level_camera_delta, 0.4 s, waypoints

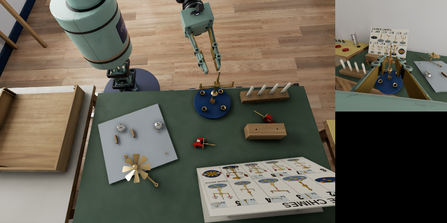R 112 608 468, 23 28 -93, -97 9 -21, 34. Camera 1602, -9 91 41, 100 10 0

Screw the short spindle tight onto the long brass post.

R502458490511542472500
